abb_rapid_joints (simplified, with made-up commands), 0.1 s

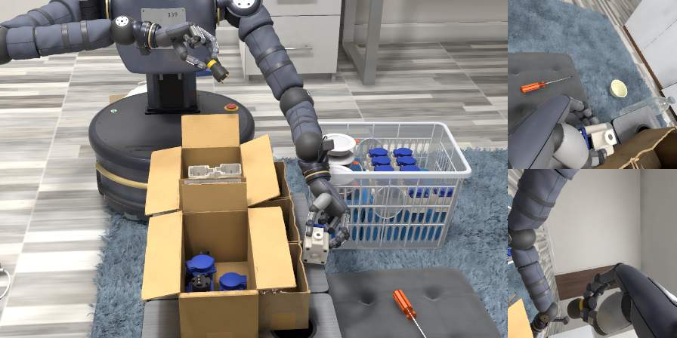R joints 89 34 -84 129 32 -22 17, 409 119 631, 59 62 -51, -38 77 51, 14, tips 16 31 124, 25 59 126, 7 62 125, -10 43 56, -22 42 51. L joints 41 25 -18 63 16 -54 114, 765 359 347, 74 -44 -51, -22 -87 44, 39, tips 15 -18 124, 23 -69 125, 7 -73 125, -9 -40 59, -21 -40 53. Torso joints 154. Camera 1984 111 1254, -86 7 -51, 7 100 1
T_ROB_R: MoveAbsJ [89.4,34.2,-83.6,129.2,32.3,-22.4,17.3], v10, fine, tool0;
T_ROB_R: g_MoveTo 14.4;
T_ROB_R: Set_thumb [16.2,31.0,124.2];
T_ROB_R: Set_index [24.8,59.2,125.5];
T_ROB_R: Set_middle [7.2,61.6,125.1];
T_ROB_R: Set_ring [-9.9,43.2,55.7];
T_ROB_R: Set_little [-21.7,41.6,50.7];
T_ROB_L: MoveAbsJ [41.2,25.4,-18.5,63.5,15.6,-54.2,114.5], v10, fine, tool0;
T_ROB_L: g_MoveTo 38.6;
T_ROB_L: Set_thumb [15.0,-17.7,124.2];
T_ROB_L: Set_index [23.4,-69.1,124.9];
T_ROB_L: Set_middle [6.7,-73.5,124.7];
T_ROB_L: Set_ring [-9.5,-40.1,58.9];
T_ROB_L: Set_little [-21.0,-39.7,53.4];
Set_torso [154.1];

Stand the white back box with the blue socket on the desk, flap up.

T_ROB_R: MoveAbsJ [89.4,34.2,-83.6,129.3,32.3,-22.4,17.3], v10, fine, tool0;
T_ROB_R: g_MoveTo 0.5;
T_ROB_R: Set_thumb [19.1,64.8,109.2];
T_ROB_R: Set_index [20.8,40.9,117.7];
T_ROB_R: Set_middle [5.2,45.2,117.1];
T_ROB_R: Set_ring [-10.0,43.5,55.5];
T_ROB_R: Set_little [-21.3,41.6,50.7];
T_ROB_L: MoveAbsJ [41.7,26.8,-19.1,67.9,17.7,-67.4,113.1], v200, fine, tool0;
T_ROB_L: g_MoveTo 23.9;
T_ROB_L: Set_thumb [16.1,-31.0,122.1];
T_ROB_L: Set_index [22.6,-61.5,123.2];
T_ROB_L: Set_middle [6.4,-66.5,122.8];
T_ROB_L: Set_ring [-9.5,-41.1,57.3];
T_ROB_L: Set_little [-20.7,-40.2,52.4];
